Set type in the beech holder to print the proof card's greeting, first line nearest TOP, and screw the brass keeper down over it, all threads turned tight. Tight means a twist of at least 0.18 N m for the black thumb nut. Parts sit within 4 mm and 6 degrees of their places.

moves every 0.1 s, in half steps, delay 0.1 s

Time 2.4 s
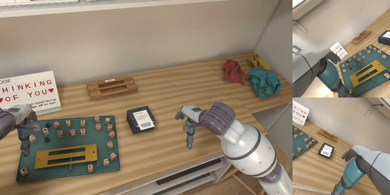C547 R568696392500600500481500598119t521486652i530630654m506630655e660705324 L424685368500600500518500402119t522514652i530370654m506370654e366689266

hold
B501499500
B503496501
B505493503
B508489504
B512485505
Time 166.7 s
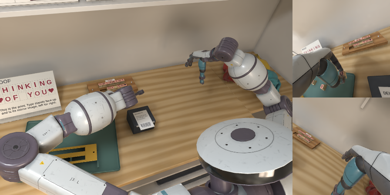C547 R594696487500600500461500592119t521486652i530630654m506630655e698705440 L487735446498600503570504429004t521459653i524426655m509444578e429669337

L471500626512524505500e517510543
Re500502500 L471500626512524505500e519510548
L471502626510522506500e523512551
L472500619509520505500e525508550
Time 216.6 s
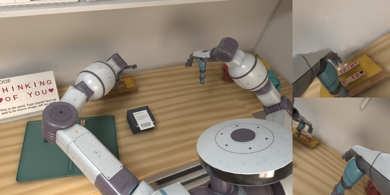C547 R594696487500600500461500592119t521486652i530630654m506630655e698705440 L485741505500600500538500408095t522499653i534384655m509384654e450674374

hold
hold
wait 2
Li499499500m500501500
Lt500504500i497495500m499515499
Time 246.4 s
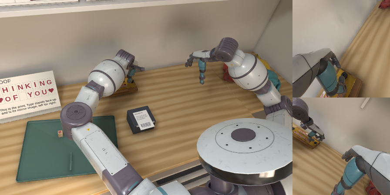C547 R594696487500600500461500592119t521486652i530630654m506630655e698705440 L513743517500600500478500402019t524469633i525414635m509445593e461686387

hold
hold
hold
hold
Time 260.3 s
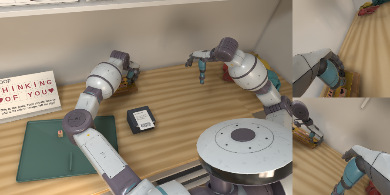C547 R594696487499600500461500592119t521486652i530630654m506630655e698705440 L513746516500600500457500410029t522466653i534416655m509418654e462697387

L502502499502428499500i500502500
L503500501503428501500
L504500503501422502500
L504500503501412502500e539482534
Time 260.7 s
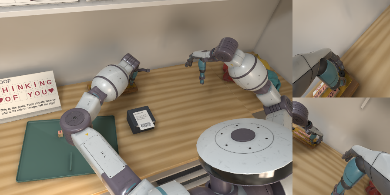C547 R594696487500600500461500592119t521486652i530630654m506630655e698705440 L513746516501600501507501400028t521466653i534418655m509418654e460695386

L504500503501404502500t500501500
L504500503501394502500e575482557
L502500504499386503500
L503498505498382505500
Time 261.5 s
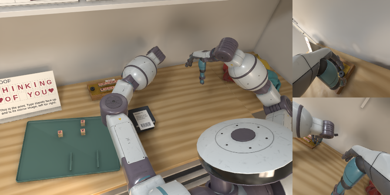C547 R594696487500600500461500592119t521486652i530630654m506630655e698705440 L514747517500600500600500493029t521467653i534418655m509418654e494692407

L499498498500482504500i500506500
L497500499t500496500i500506500m500505500
L500500500500498500500t500497501i500501500m500500499
Lt500501500i500501500m500501500
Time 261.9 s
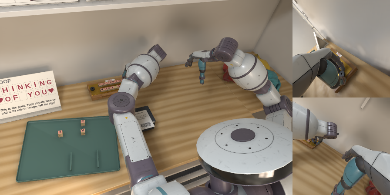C547 R594696487500600500461500592119t521486652i530630654m506630655e698705440 L514747517498600500600502506020t521463653i534424655m509423655e502693410

Lt500497499i500503499m500502499
L500500500500504500500t501494498i499506498m500505499
L500500500500524500500t501492498
L500500500500548500500e434492475
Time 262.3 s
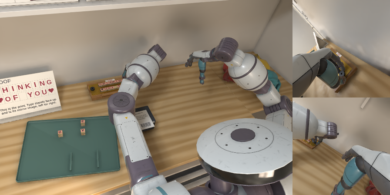C547 R594696487500600500461500592119t521486652i530630654m506630655e698705440 L514747517499600500600501503018t521462653i534424655m509423654e502693410

L499500498500580500500t501492498i499506498m499505498
L499498498500604500500e373490438
L498500496501614497500
L498500496501614497500t500492498i499505499e383502426
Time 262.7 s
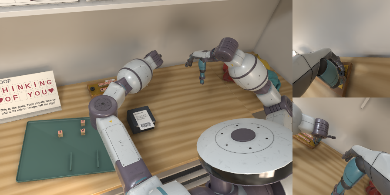C547 R594696487499600500461500592119t521486652i530630654m506630655e698705440 L514746517497600500584502446017t522461653i534424654m508424654e484691402

L498500496501608497500
L498500496500600496500e429498446
L497500499500590496500
L496498500502582495500e463508469
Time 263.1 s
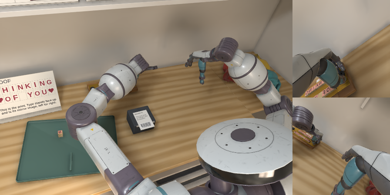C547 R594696487499600500461500592119t521486652i530630654m506630655e698705440 L514746516498600500524501403016t523460653i534424655m508424654e465691390

L496500500500576496500t498494498i499506498
L496500502500572496500
L498500501501570497500
L498500501501570497500
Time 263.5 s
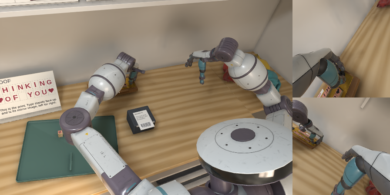C547 R594696487500600500461500592119t521486652i530630654m506630655e698705440 L514746516500600501471501404016t522461652i534425655m508425654e460694386

L496500502499572498500
L496500502498574496500e546520535
L496500502499576498500
L496500502497576499500t499495499i499504499m500502499
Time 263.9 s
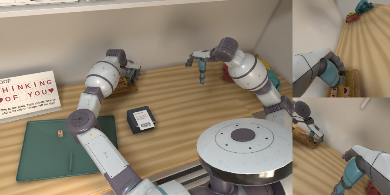C547 R594696487500600500461500592119t521486652i530630654m506630655e698705440 L513746516501600501427502432016t522461652i534424655m508425654e466700390

L497500504497570499500t500499500i500502500m500501500
L499500503498554501500t500501500i500501500m500499500
L500500500498512501500t500501500i500500499
L499500498496468502500t499501500i500499499m500498500
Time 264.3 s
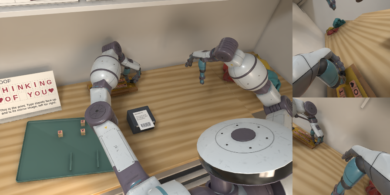C547 R594696487500600500461500592119t521486652i530630654m506630655e698705440 L513746517502600501405503469017t522462653i534424655m508425654e482699401

L496502496498438501500t499500500m500498500
L498500496500426500500t500503500i499497500m500496500
L501500497502422499500t500502500i499497500e422494445
L502500499502424499500t500501500
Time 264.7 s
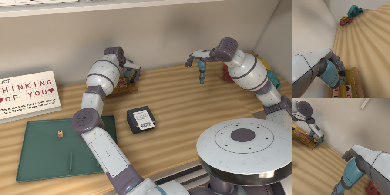C547 R594696487500600500461500592119t521486652i530630654m506630655e698705440 L513746516501600500427501432023t521464653i534421654m508421654e470701393

L502500499502428499500i500498500m500499500
L502500499501428497500t500501500i500498500m500498500e473488478
L503500501502428499500
L503500501502428499500t500502500m501498500
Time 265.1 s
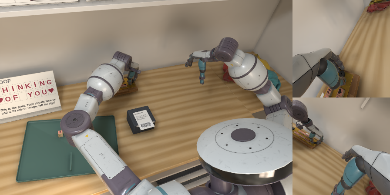C547 R594696487500600500461500592119t521486652i530630654m506630655e698705440 L513746516501600500470501405026t521465653i533418654m508419654e461698386

L503500501503426501500
L503500501501420502500e521482521
L504500503501412502500
L504500503499404503500e556482546
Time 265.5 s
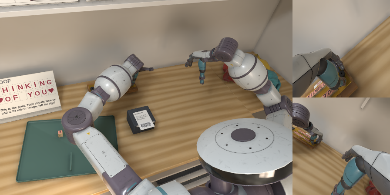C547 R594696487500600500461500592119t521486652i530630654m506630655e698705440 L514747516501600501524501403028t521466653i533418654m509417654e462695387

L504500503499394503500
L502500504499386503500e604488571
L503498505500382504500
L502498504498386505500
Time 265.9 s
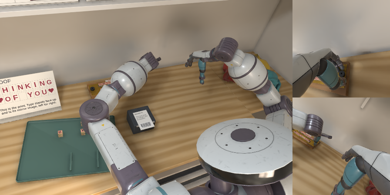C547 R594696487500600500461500592119t521486652i530630654m506630655e698705440 L514747516501600501584500446028t521466653i533418654m509417654e476693398

L503502501497406504500t500497500i500501500m500501500e621500556
L503502501497432504500t500500501
L500498500498462505500t500497500i500504500m500504500
L500498500497484504500t500497500
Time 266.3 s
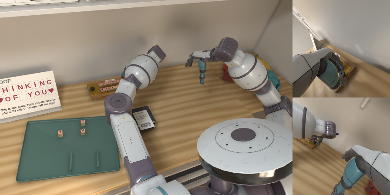C547 R594696487500600500461500592119t521486652i530630654m506630655e698705440 L514747517500600500600500502026t521465653i533419654m509418654e498693409

L497498499499494503500t500496500i500504500m500504500
L500500500t500497500i500504500m500504500
Lt500501500i500499500m500499500
Lt500498499i500500499m500500499
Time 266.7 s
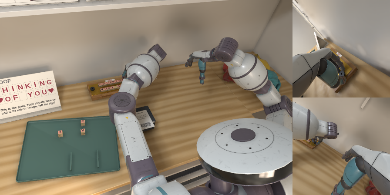C547 R594696487500600500461500592119t521486652i530630654m506630655e698705440 L514746517498600500600502506019t522462653i533423654m509422654e503693411

L502500499500506500500t500494498i500501499m499502499
L500500500500526500500t501492498i500503499m499504499
L499500498500552500500
L497498499500582500500t500495499i499503500e392494453
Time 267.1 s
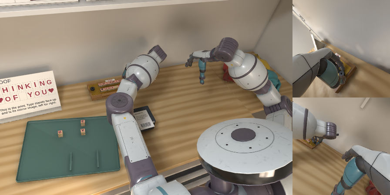C547 R594696487499600500461500592119t521486652i530630654m506630655e698705440 L514747517498600500600502494017t522460652i534423654m508422654e500693410

L496500497501606497500
L496500497501616497500t499494499i499503499e371496430
L496500497501616497500i500504499m500503499
L496500497501608497500t499493498e405502433
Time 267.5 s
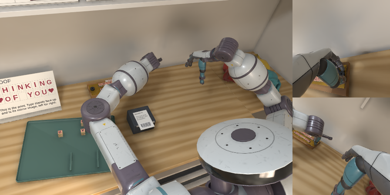C547 R594696487499600500461500592119t521486652i530630654m506630655e698705440 L514746516497600500570502428017t522461653i533424654m508423654e477692399

L496500497500602496500e425498443
L496500500500592496500t499493498m500504499
L496500500500582496500e464510469
L496500500500576496500
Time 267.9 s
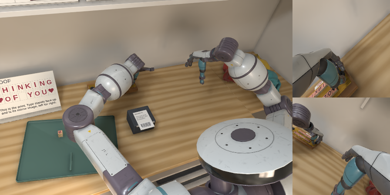C547 R594696487499600500461500592119t521486652i530630654m506630655e698705440 L514746516498600501507501400016t522460652i534424654m508423654e462692388

L496500500500572496500
L496500502501572497500
L496500502501570497500
L496500502501572497500
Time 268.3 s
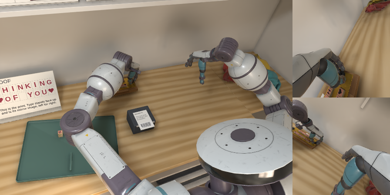C547 R594696487500600500461500592119t521486652i530630654m506630655e698705440 L514746516500600501456501410016t522460652i534424654m508423654e461696386

L496502502499574498500e550520538
L497502504497576499500
L497500504497576499500t499496499i499503499m500503499
L497502504497570499500t500499500i500501500m500501500
